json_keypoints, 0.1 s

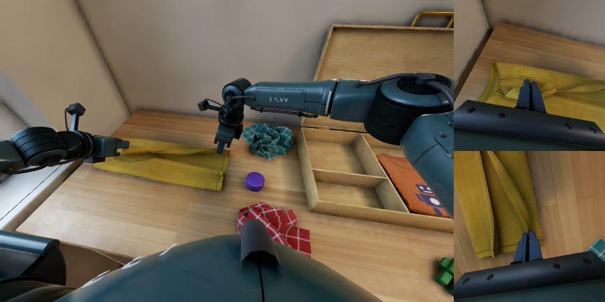R 499 89 773, 1 24 -97, 100 -4 0, 3. L 445 387 809, 75 -5 -66, -7 -100 0, 4. Base. Head 8 46. Camera 109 11 1174, 69 10 -72, 14 -99 0
{"right": {"points": [498.5, 60.1, 889.7, 487.6, 89.7, 773.3, 511.0, 88.8, 773.2]}, "left": {"points": [355.5, 393.4, 888.3, 444.4, 375.5, 808.8, 446.0, 399.2, 808.8]}, "base": [0.0, 0.0, 0.000], "head": [0.140, 0.802]}

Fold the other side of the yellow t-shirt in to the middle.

{"right": {"points": [496.5, 59.9, 884.7, 487.3, 89.4, 768.3, 507.3, 88.6, 768.2]}, "left": {"points": [345.1, 394.4, 872.0, 435.0, 375.4, 793.7, 436.8, 400.7, 793.7]}, "base": [-0.3, -0.2, 0.000], "head": [0.142, 0.802]}
